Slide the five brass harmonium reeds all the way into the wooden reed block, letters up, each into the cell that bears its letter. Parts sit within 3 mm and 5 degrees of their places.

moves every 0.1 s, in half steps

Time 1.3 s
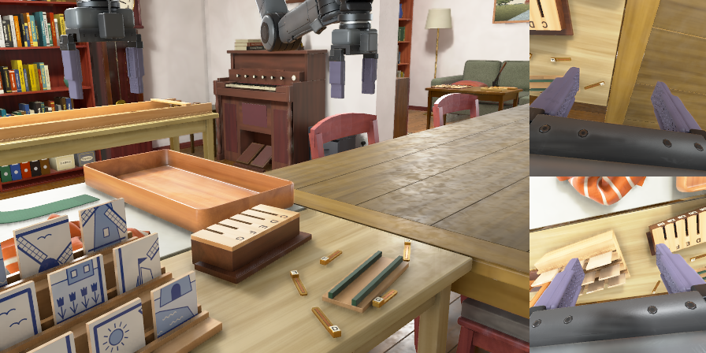C515 R437519456500600500573500569094e373422478 L547528516500600500573500569094e512494596

L500500500500500500460
R499500503500494500500 L504500491499508498460
R498500508500486500500 L509500476496520498460
R496498512500474500500 L515498456492538495500
R494498518500462500500 L523496437489554493500
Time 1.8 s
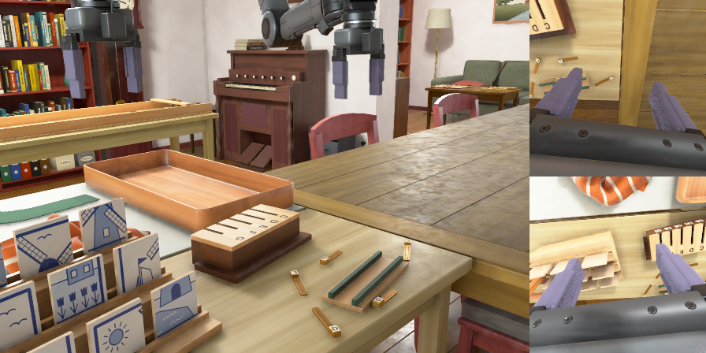C515 R437519458500600500562500579094e373422478 L550528509502600496586500552080e513492593

R495498522500454500500 L524496424487564494460
R494498525500450500500 L524496420485570495460
R494498525500448500500 L518496429488572496468
R492498526500448500500 L509494445495572499500
R492498526500448500500e491494505 L495492465502572499500
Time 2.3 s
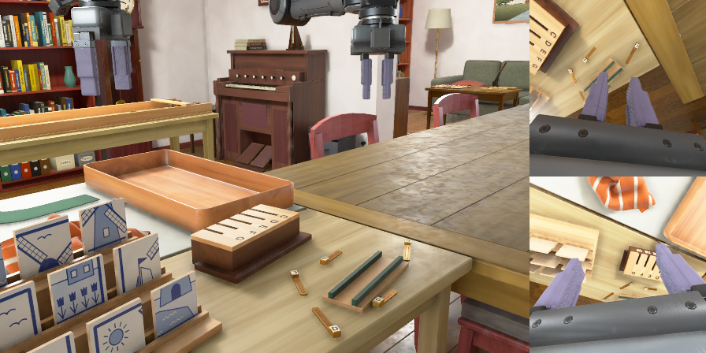C515 R435519465500600500518500598094e369422479 L554527491499599487599500487026e518478581

R494498525500448500500 L482490485508572498500e522450470
R491498524502450499500 L473492502516572495500e516454476
R492498526502450499500 L475490508518570491500
R492500526500448500500 L473492509516570488500
R492498526500448500500 L475490508515570486500
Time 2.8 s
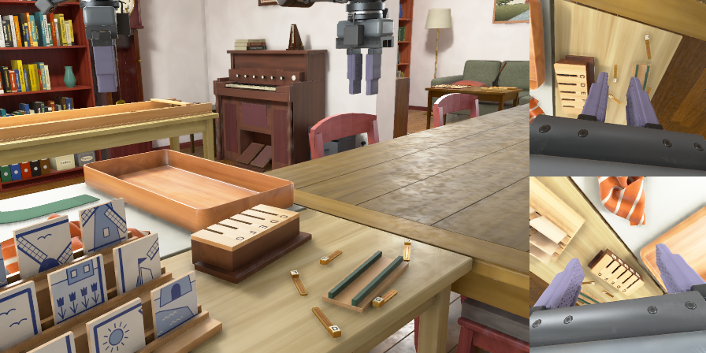C515 R433518472500600500469500595094e366422481 L547525491503600502569499427026e521468574

R492498526500448500500 L476488507512570486500
R493498523500448500500 L477488505510570482500
R494498525500448500500 L475490506507570481500
R492498526500448500500 L476490503506570482500
R492498526500450500500 L478490502503570482500
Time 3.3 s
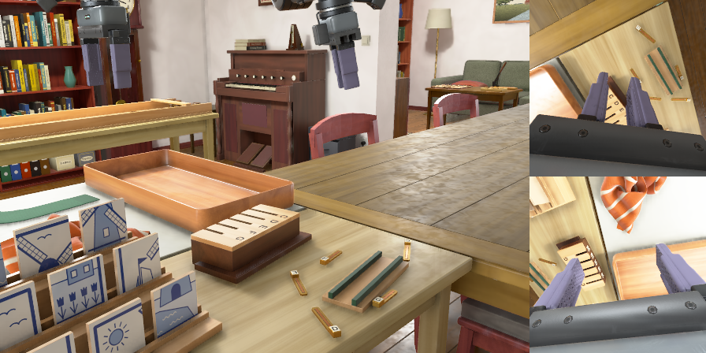C515 R431518479500600500427500568094e363422482 L541522492522598501508499400026e519469574

R492498526500450500500 L477490500502570480500
R492500526500448500500 L474488499498568480500
R494500525500448500500e497494502 L473488498495568480500e498542532
R492498526501448502500 L473490498493570481500e505550544
R494496525500448500500 L472488496491570485500e516546549
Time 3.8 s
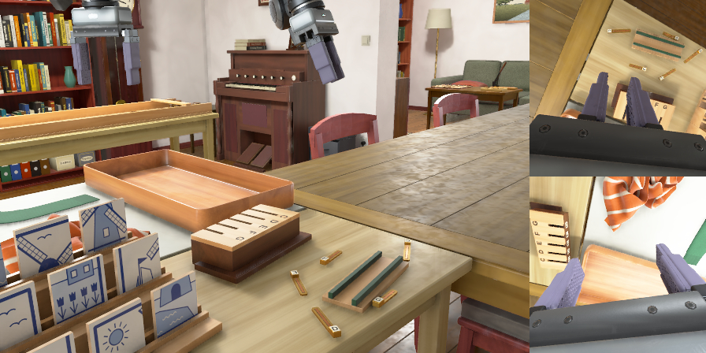C515 R429517486500600500403500525094e361422483 L533518492533591477444500417026e518480582

R492498526500448500500 L471486494487570487500e536530548
R494500525500450500500 L468488494485570486500e563508546
R493498523500450500500 L469488495484570489500e579498550
R494498525500448500500 L467488496483572491500e581492556
R494498525500450500500 L463488497482572494500e573492559
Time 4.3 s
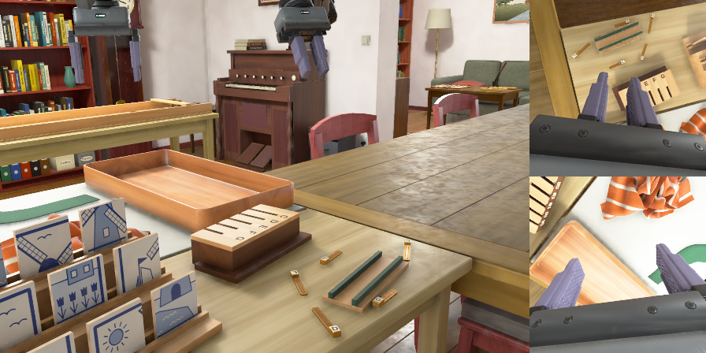C515 R427517493500600500403500476094e359422484 L524515491517582446404501471026e534483596

R493498523500452500500 L461486498480570498500e560492557
R493498519500460500500 L456484496479570501500e545494547
R495500515500472500500 L449486496480570502500e530494533
R498500508500484500500 L432490492480568505500
R499500503 L413492487482564509500
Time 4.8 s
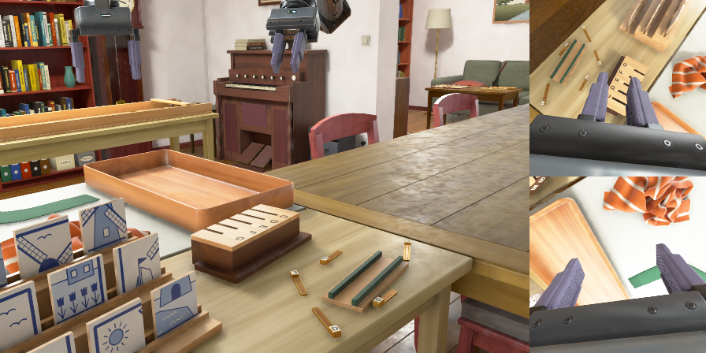C515 R426516497500600500413500450094e359423484 L508512490475571434407501536026e545481606

L394496483485562509500
L378498480486562508500
L375500482489560509500
L381500485490556511500e454482432
L402500489494546509500e457482440
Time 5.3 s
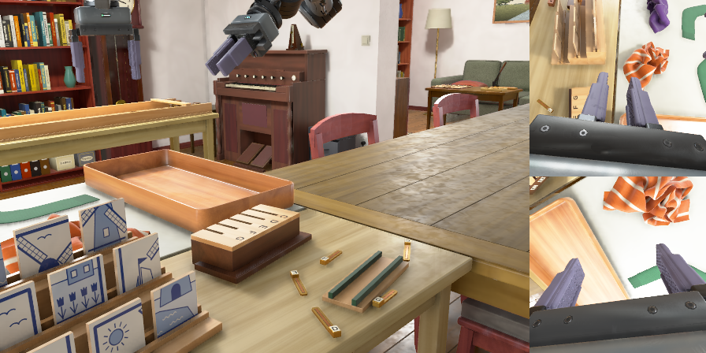C515 R426516496500600500413500450094e359422484 L476512486437561452440500580026e537478593

L427500495495534508500
L460498496498520504500
L486500499
R500500500
hold
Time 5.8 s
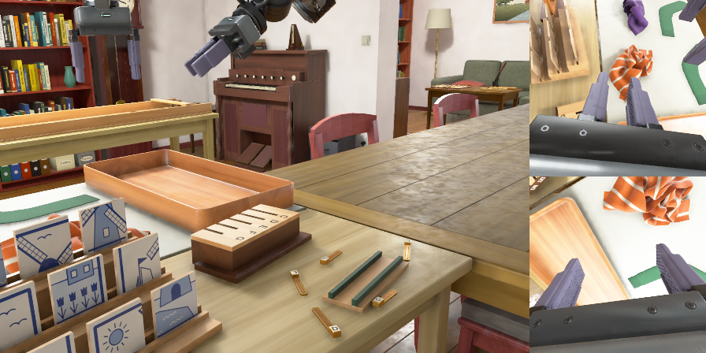C515 R426516497500600500413500451094e358423485 L468512485430559459450500587026e532475585

hold
B501500505
B503500517
B506501532
B509502547
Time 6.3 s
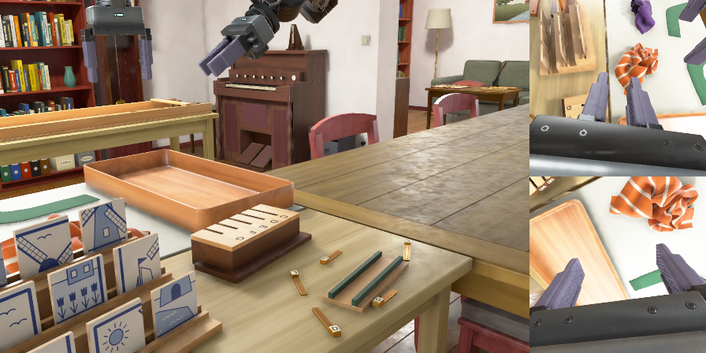C515 R435516495500600500417500445094e365423480 L478512486433558455444500583026e534475589

B511502559
B513502565
B513503568
B512503566
B511502560
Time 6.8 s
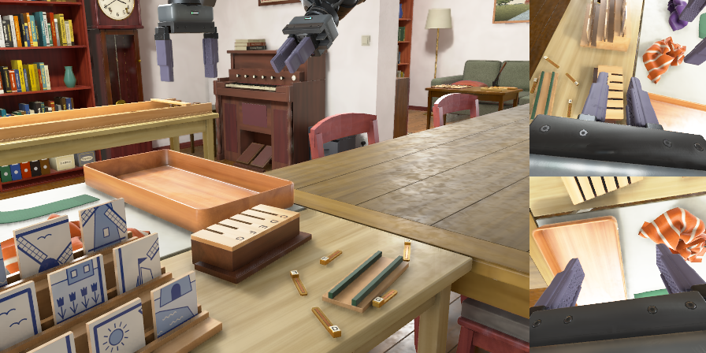C515 R469516494500600500433500426094e404423462 L512512496446559439425500567026e541475609

B509502549
B507501536
B504501520
hold
hold
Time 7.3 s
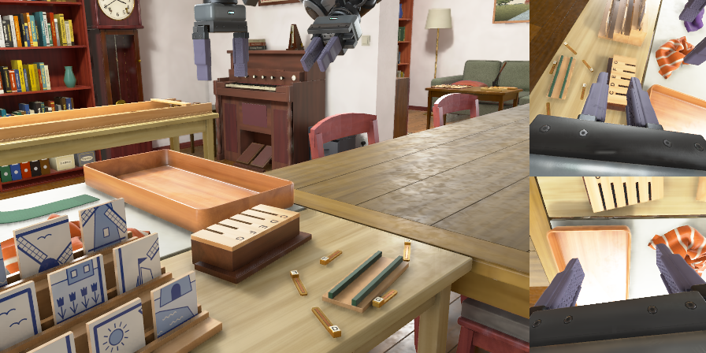C515 R481516495500600500440500420094e424423457 L524512502452558435420500560026e543475619

hold
hold
hold
R500502500 L500502500
R500508500e500508500 L500508500e500508500
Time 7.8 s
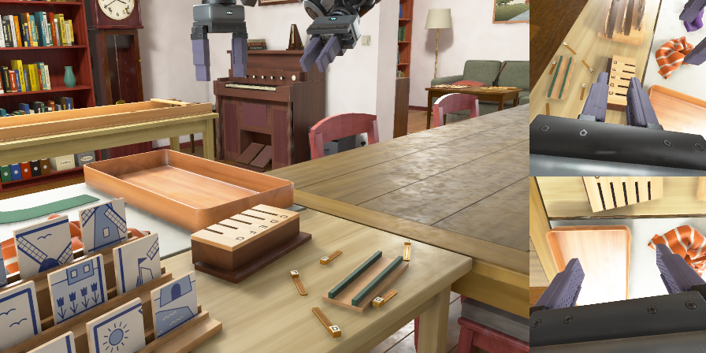C515 R481517495500600500440500420094e424423457 L524512501452558435420500560026e543475619

R500518500e500518500 L500518500e500518500
R498528501e500528500 L500528500e500528500
R500536500e500536500 L500534500e500536500
R500542500e500542500 L500542500e500542500
R500550500e502544499 L500552500e498546501
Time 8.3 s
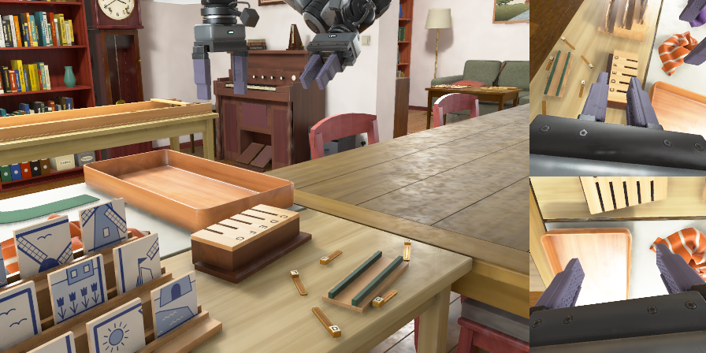C515 R481526495500600500440500420094e424431457 L524522501452558435420500560026e543483619

R500552500e503544501 L500552500e498544501
R500546500e502542499 L498544501e500542500
R502540499e500542500 L500540500e500540500
R500538500e500540500 L500542500e500540500
R500538500e500540500 L500538500e500540500
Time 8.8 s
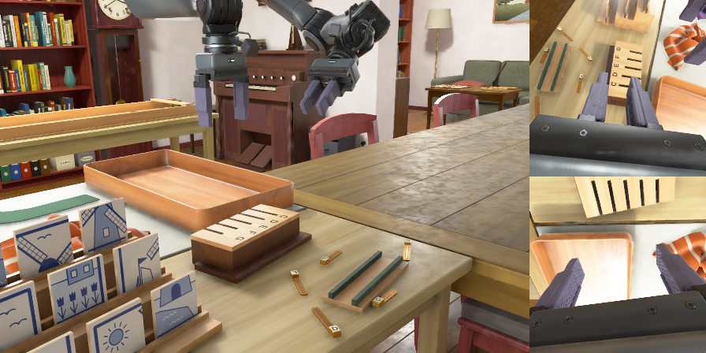C515 R481539495500600500440500420094e424443457 L524535501452558435420500560026e543495619

R500540500e500540500 L500540500e500540500
R500538500e500540500 L500540500e500540500
R500540500e500540500 L500540500e500540500
R500540500e500540500 L500538500e500540500
R500538500e500540500 L500538500e500540500
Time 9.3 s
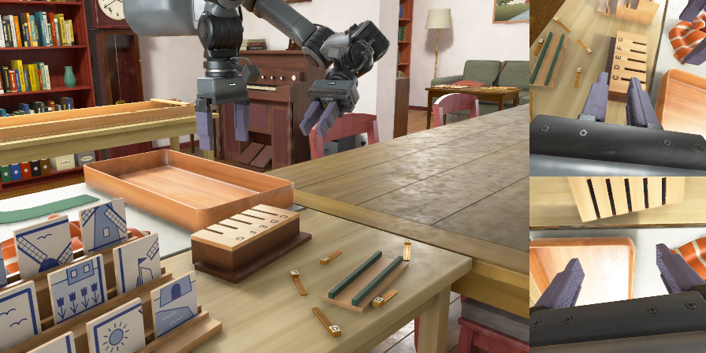C515 R481550495500600500440500420094e424454457 L524545501452558435420500560026e543506619

R500538500e500540500 L500540500e500540500
R500540500e500540500 L500540500e500540500
R500538500e500540500 L500538500e500540500
R500538500e500540500 L500538500e500540500
R500542500e500542500 L500542500e500540500
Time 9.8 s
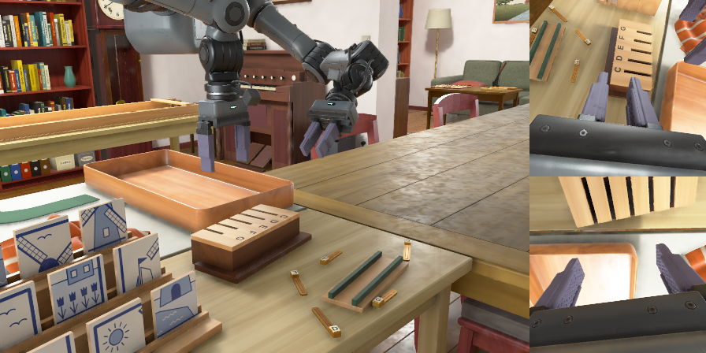C515 R481561495500600500440500420094e424465457 L524556501452558435420500560026e543517619

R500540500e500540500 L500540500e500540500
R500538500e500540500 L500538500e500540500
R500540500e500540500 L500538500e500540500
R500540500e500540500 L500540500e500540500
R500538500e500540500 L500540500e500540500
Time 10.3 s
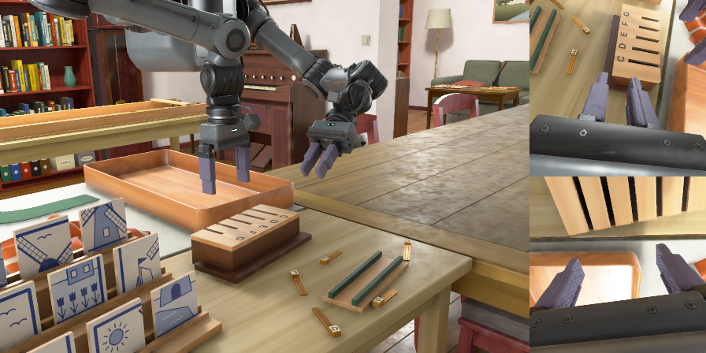C515 R481572495500600500440500420094e424476457 L524568502452558435420500560026e543528619

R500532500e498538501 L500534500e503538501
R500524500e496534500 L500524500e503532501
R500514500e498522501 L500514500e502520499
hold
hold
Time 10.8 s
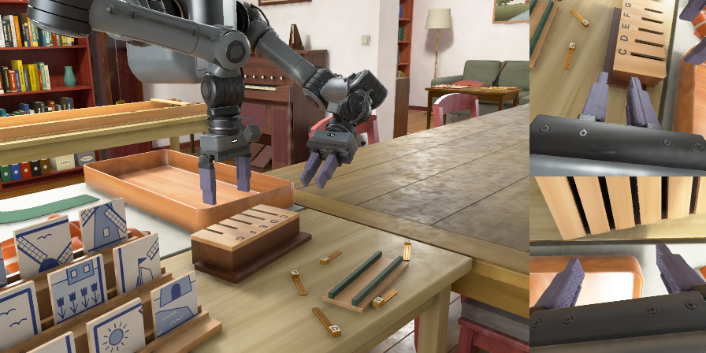C515 R481576495500600500440500420094e423483457 L524572502452558435420500560026e543535619

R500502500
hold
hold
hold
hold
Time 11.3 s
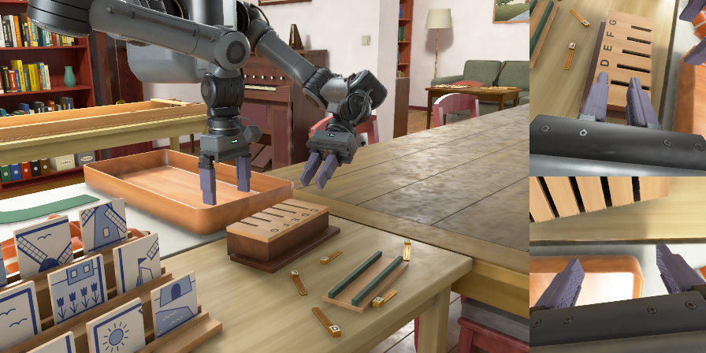C515 R481576495500600500440500420094e424483457 L524572501452558435420500560026e543535619

R517510509 L509500506500502500500
R535520516500502500500 L517500513
R556528522500504500500 L530502519500504500500
R563534527 L538504524500506500500
R555536525500502500500 L540504527500506500500
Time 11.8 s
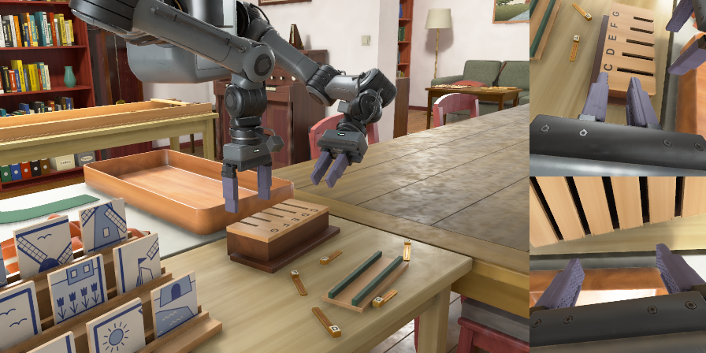C515 R493583500500600500438500421094e441482457 L531572506449558436422500562026e546533621

R542534519500504500500 L537502527500506500500
R530524507500504500500 L529502520
R523512500500504500500e526500505 L520500514500504500500
R521504496500508500500e518492503 L509500506
R524502497500514500500
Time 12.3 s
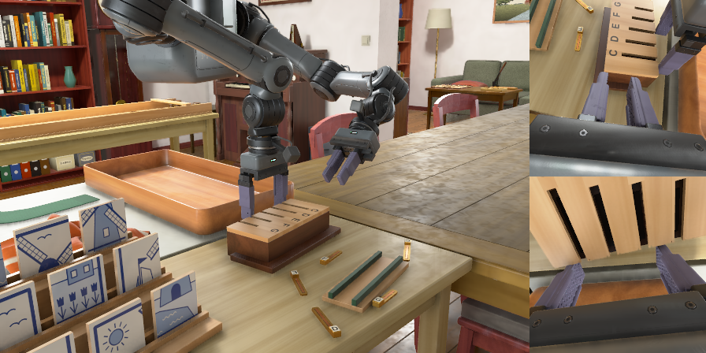C515 R500588502499600500434500425094e453482459 L536573510447558438424500565026e549529622

R530500496499516498500
R534500494499518498500 L503500498
R535496493499520498500
R535498493499520498500
R529498494499516498500
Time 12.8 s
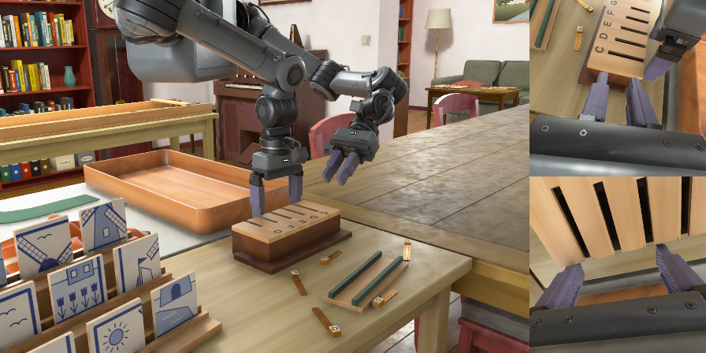C515 R507588502499600500424500435094e458482460 L536573510447558438424500565026e549529622

R524498493499514498500
R515498493
R505494497
R500484500
R498474501
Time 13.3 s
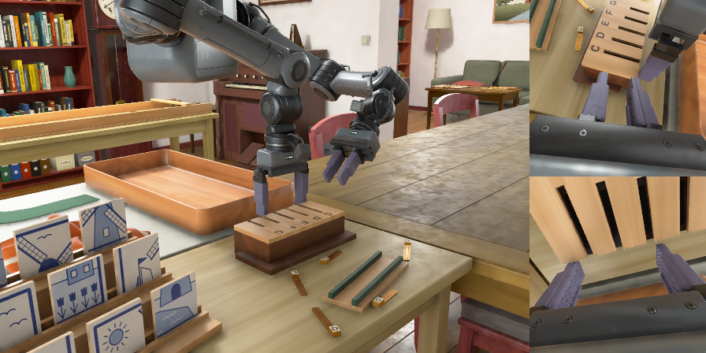C515 R509585502500600500421500439094e459482460 L537573510447558438424500565026e549529622

R497472502
R497474502
R497484502
hold
hold
R502500499
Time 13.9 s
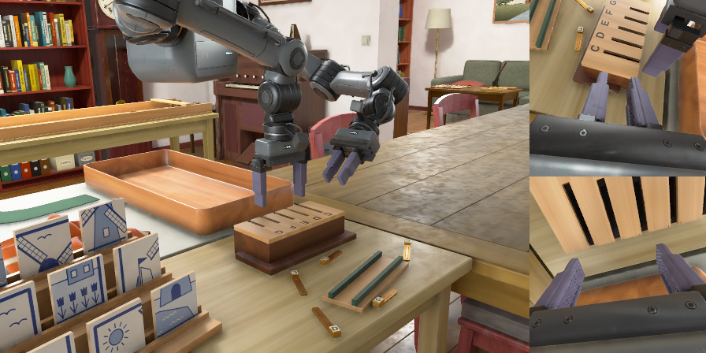C515 R508581503500600500421500439094e458480460 L537573510447558438424500565026e549529622

R503500498500502500460 L498498501
R522498494500510500460 L488488507
R546496486500520500460 L478476513500498500500
R573494477500532500500e545488517 L468464517502498499500
R596496470500542500461 L465460516502498499500
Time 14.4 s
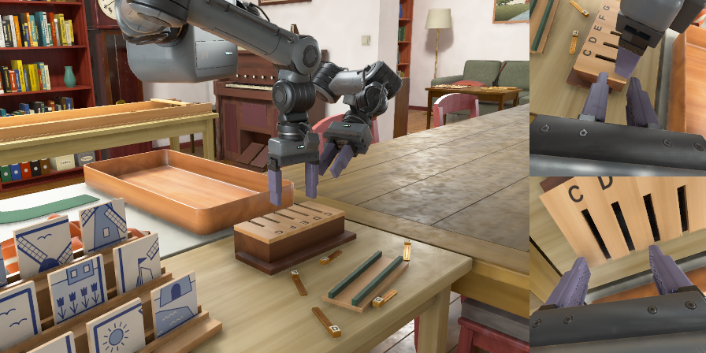C515 R517580499500600500412500452070e463479462 L532568513448559438423500564026e549531626

R613498462500550500500 L482474497500498500500
R617504462500554500500 L504494476500498500500
R619506461499554498500 L525516452498498501500
R619506461499552498500 L536534436499498503500
R613506462500550500500 L525540433498496501500
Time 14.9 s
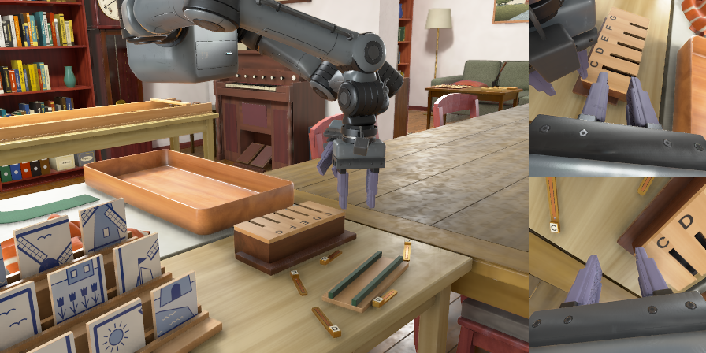C515 R549581489500600501400500499046e484482473 L534568504449558437422499563026e548527618

R603504466498548501500e584518569 L507536435
R581504475497538499500e566514563 L489532448500496500500e482476450
R557502482499526498500 L484522463500496500500e490482471
R529502490499512498500 L490512480500496500500e495494489
hold
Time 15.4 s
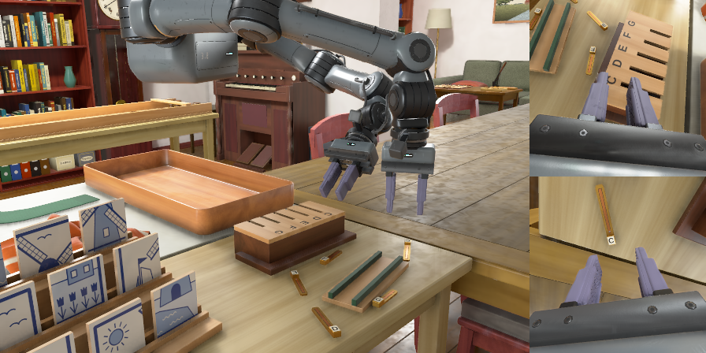C515 R569582483500600500404500529046e500486487 L533575492451558435420500560026e543522606

hold
R499500498500500500500
hold
hold
R500500500500500500473
hold
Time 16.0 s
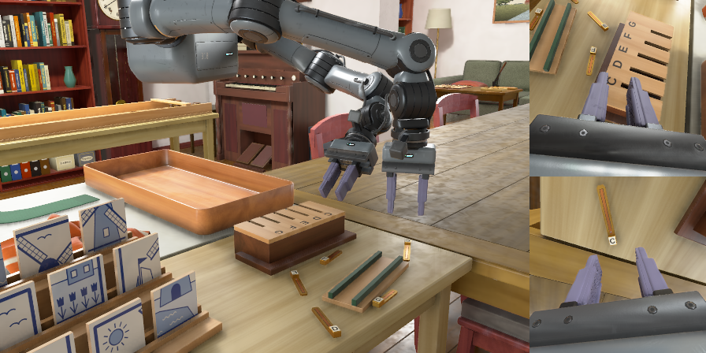C515 R569582483500600500404500529046e500487487 L533575492451558435420500560026e543522606

hold
hold
hold
hold
R500502500
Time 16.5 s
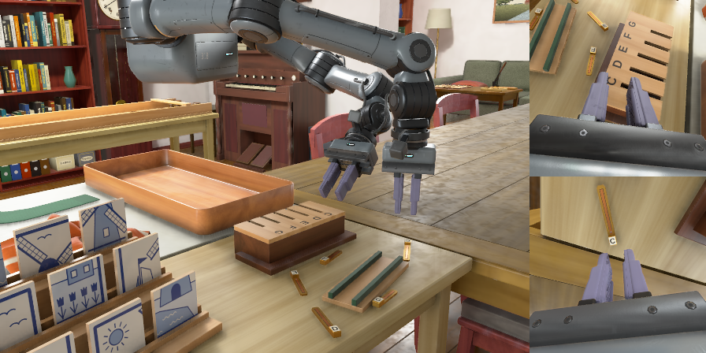C515 R569582483500600500404500529019e500487487 L533575492451558435420500560026e543522606

R503510501
R503518501
R504528500
R507536496500498500500
R506540499
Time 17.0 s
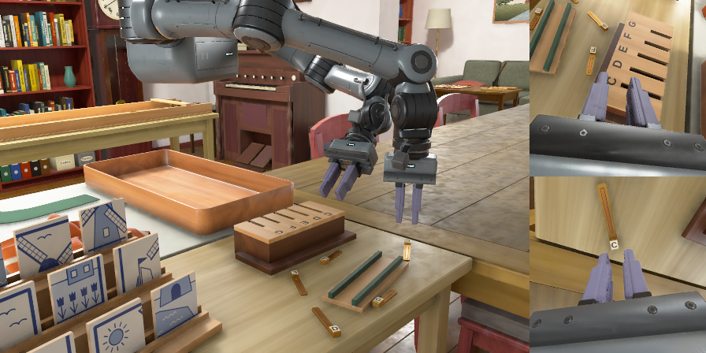C515 R570588482500600500404500529019e502491490 L533575492451558435420500560026e543522606

R506540499
R503538498
R502532499
R500526500
R500518500
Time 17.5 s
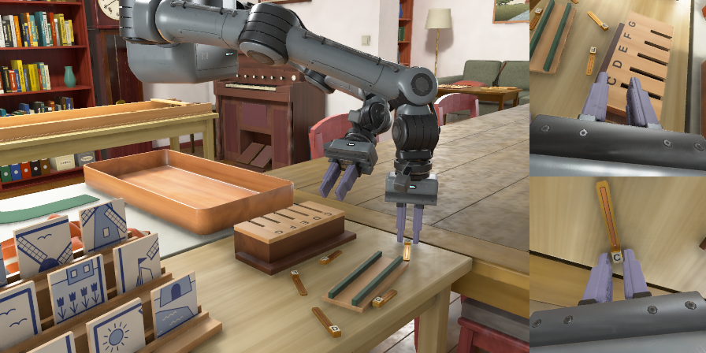C515 R570597482500600500404499529019e504497494 L533575492451558435420500560026e543522606

R500510500
hold
hold
R499502498499500498482
hold
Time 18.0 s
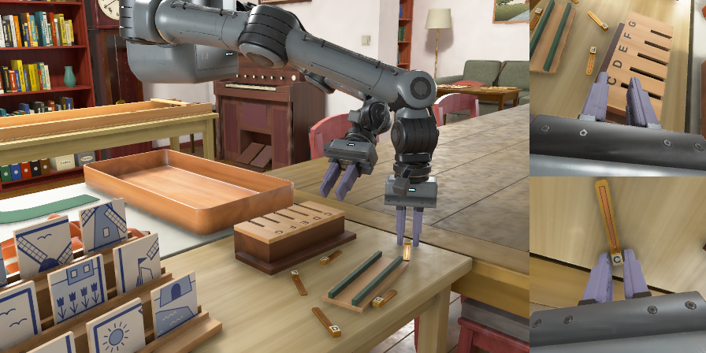C515 R571598482500600500404500529019e504498494 L533575492451558435420500560026e543522606

hold
hold
hold
hold
R501496502
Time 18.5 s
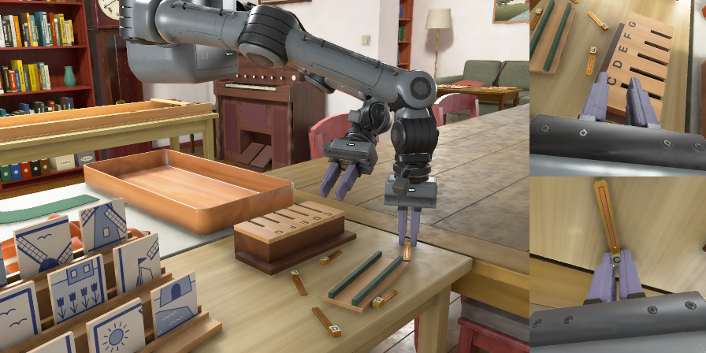C515 R570598482500600500404500529011e503498494 L533575492451558435420500560026e543522606

R501488502
R488472500501496502500
R465452500503488501500
R443434502504480500500 L499508498
R424422502506474499500 L496526498
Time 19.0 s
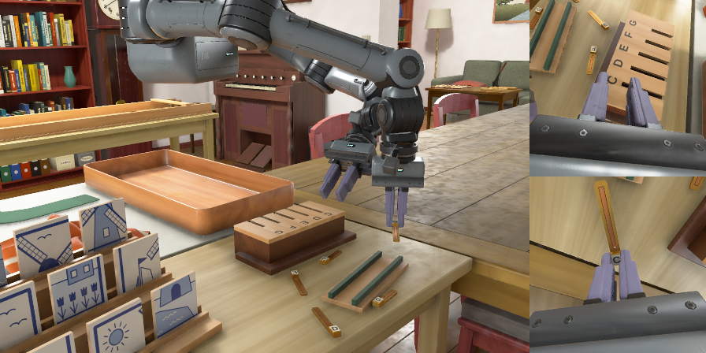C515 R562586483501600502402500518011e495489483 L533577492451558435420500560026e543522606

R414416505507472500500e416432427 L497532499
R409416508508470502500 L501522502502500499500
R404426511508470502500 L501512502
R397444516508474502500 L499510503e505500504
R389464521505476501500 L497514507e505502509
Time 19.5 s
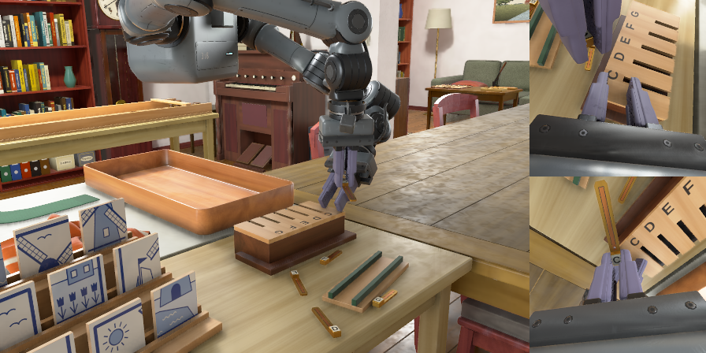C515 R536567486500600508400500492011e470476465 L533581492451558435420500560026e542523605

R383484527505480501500 L496524512e501510509
R379498531505482501500 L495534515e499516510
R375504533504482502500 L493544519e496518509
R380508538504482502500 L494548520
R394514545502478503500
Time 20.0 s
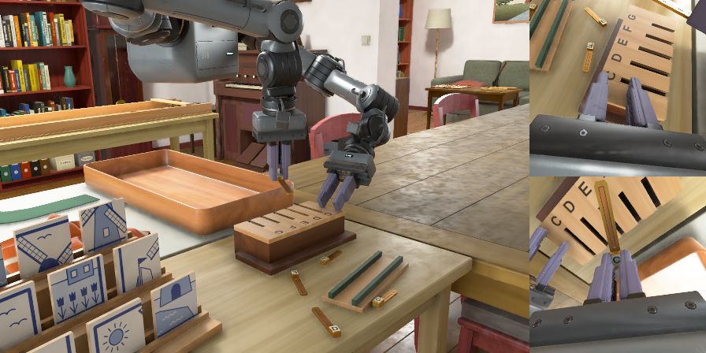C515 R504566493498599510403501474011e444477458 L532581492449554433420500561026e543525608

R422526557499472503500 L495550519
R459538572495466499500
R491548582492460498500e578500509
R514554589491456496500
R524550582491460494500
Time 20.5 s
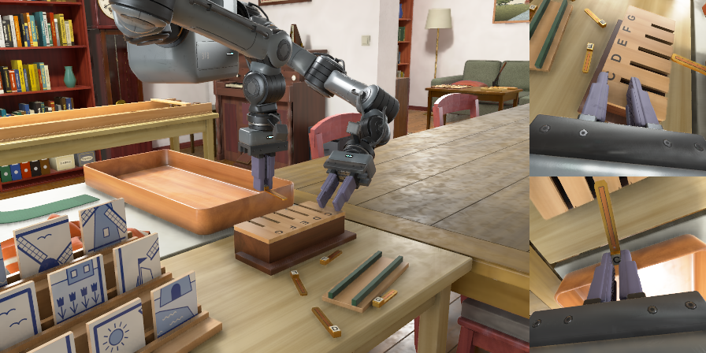C515 R500578513497600502419499442011e455480459 L532581492449554433420500561026e543525608

R518538564494470494500
R509524541498480497500
hold
hold
L497550518
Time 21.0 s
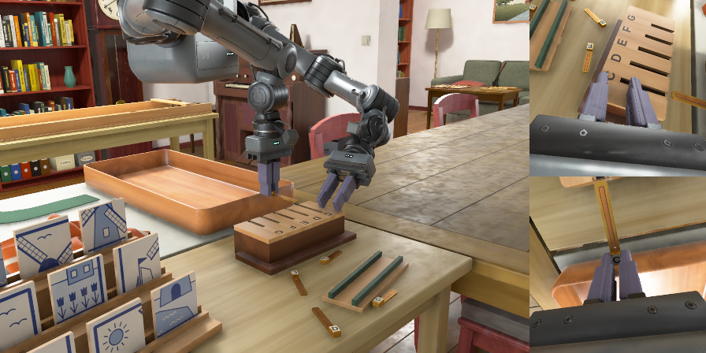C515 R502582519500600500426500432011e467483463 L532581492449554433420500561026e543525608

hold
R495500508500500500500
R495502508
R496508505
R496514505500500500500
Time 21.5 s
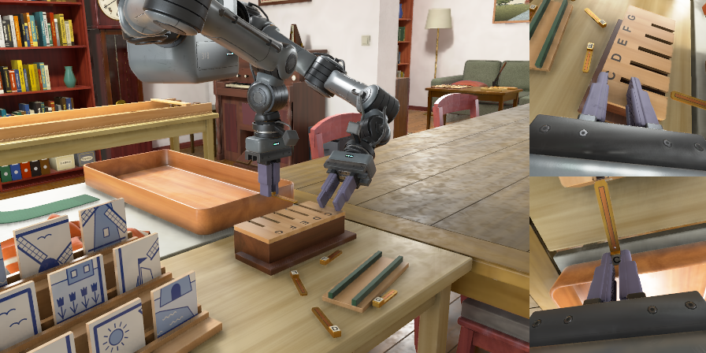C515 R502583519500600500426500432011e467483463 L532581492449554433420500561026e543525608

R494514506
R494512506
R494508506500500500500
hold
hold
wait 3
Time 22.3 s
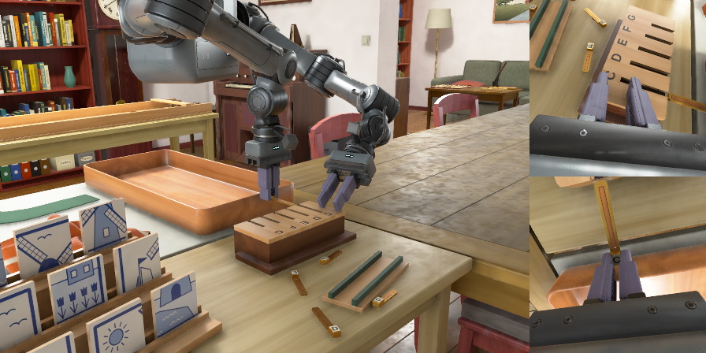C515 R502585519500600499426500432011e468484463 L532581492449554433420500561026e543525608

R494502509
R491502512
hold
hold
hold
R498504504
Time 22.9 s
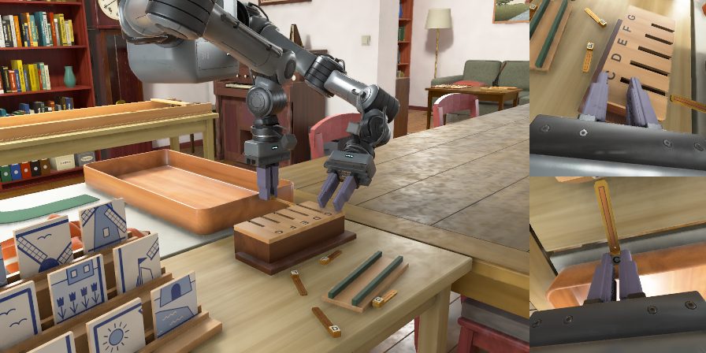C515 R502585520500600499426500432011e468484464 L532581492449554433420500561026e543525608

R498504501
R500504500
R502504499
R500506500
R498508504
